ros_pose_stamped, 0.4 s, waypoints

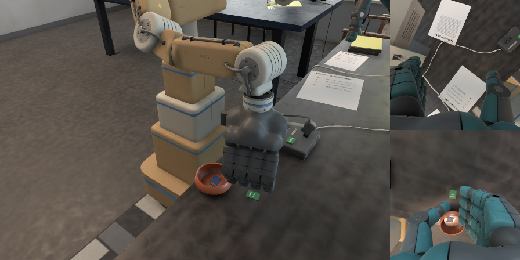R 584 -477 82, 6 -4 -100, 28 -96 6, 22, tips 0 -25 180, 43 22 184, 14 22 184, -14 22 184, -43 22 184. L 679 128 283, 37 -18 -91, -69 -71 -13, 156, tips 0 97 180, 43 -93 183, 14 -93 183, -14 -93 183, -43 -93 183. Camera 784 -920 557, -52 62 -59, 78 62 -4
right_pose: {position: {x: 0.5838, y: -0.4774, z: 0.0819}, orientation: {x: 0.989, y: 0.144, z: 0.025, w: 0.024}}
right_gripper: {position: 0.0215}
right_thumb: {thumb_x: 0.0000, thumb_y: -0.0253, thumb_z: 0.1802}
right_index: {index_x: 0.0427, index_y: 0.0220, index_z: 0.1837}
right_middle: {middle_x: 0.0142, middle_y: 0.0220, middle_z: 0.1837}
right_ring: {ring_x: -0.0142, ring_y: 0.0220, ring_z: 0.1837}
right_little: {little_x: -0.0427, little_y: 0.0220, little_z: 0.1837}
left_pose: {position: {x: 0.6792, y: 0.1276, z: 0.2829}, orientation: {x: 0.901, y: -0.378, z: 0.210, w: 0.014}}
left_gripper: {position: 0.1564}
left_thumb: {thumb_x: 0.0000, thumb_y: 0.0966, thumb_z: 0.1802}
left_index: {index_x: 0.0427, index_y: -0.0934, index_z: 0.1834}
left_middle: {middle_x: 0.0142, middle_y: -0.0934, middle_z: 0.1834}
left_ring: {ring_x: -0.0142, ring_y: -0.0934, ring_z: 0.1834}
left_little: {little_x: -0.0427, little_y: -0.0934, little_z: 0.1834}

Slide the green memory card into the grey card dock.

right_pose: {position: {x: 0.5913, y: -0.4762, z: 0.0645}, orientation: {x: 0.993, y: 0.115, z: -0.002, w: 0.010}}
right_thumb: {thumb_x: 0.0000, thumb_y: -0.0250, thumb_z: 0.1800}
left_pose: {position: {x: 0.6791, y: 0.1277, z: 0.2828}, orientation: {x: 0.901, y: -0.378, z: 0.210, w: 0.015}}
